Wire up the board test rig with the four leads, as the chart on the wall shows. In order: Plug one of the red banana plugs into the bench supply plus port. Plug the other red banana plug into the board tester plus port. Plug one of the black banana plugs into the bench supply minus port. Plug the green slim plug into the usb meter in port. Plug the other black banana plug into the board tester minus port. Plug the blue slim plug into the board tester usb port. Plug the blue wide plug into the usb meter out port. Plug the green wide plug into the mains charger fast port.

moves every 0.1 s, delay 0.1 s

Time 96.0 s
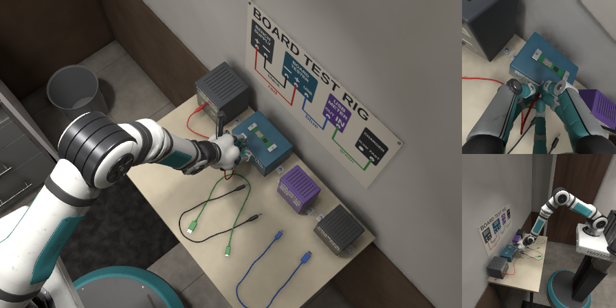C567 R506814388550576542543521412013t500486645i512496644m507510644r493515646l487492646e446676327

R505502506t500501499i498501499m499498499r501493497l504505497
Rt500499500i501500500m501501500r499495498l502504498
Rm501501501
hold
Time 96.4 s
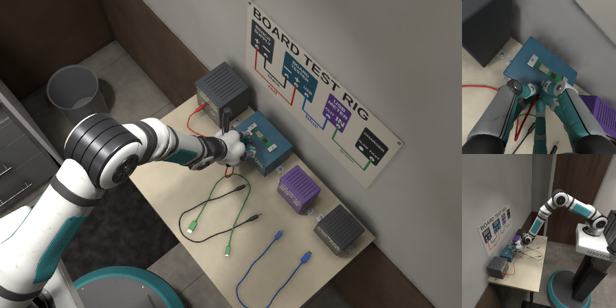C567 R509815390550576542543521412012t500486645i511496644m507510644r493515646l488492646e447679327

hold
R500506500503500496500t500503499i497501498m498497498r502492496l506506496
R499510500506500492500i496502498
R498510500507500491500t500500501i500500501m500499500r500495499l503505499
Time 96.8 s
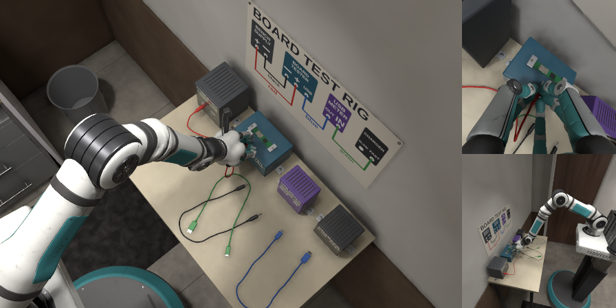C567 R509817390553572544544522413011t500487644i511496644m507509644r493514646l488492645e448681329

R498507500508500490500i501500501m501501501l502504499
R499506500508500490500t500497502i504499503m503504503r497498502l496503502
R499508500508500490500t500496501i505499502m503505502r495500501l494503501
R498508500508500490500t500495501i507498502m503505502r493501501l493503501
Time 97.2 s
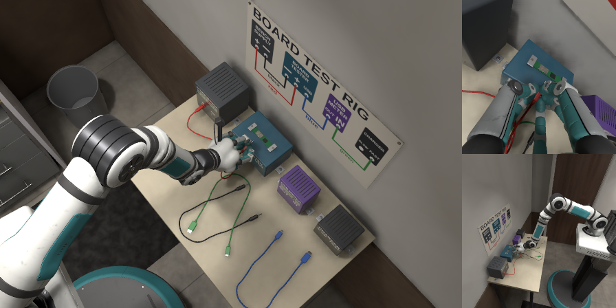C567 R509818389562560551546525415013t500486646i512496645m508511645r493514646l487492646e448686331

R498508500508500491500t500497500m502503500l493504500
R499508501507500492500i504499501r494500500
R499508501505500493500
R500505501503500496500i500500499r501500499l501500499
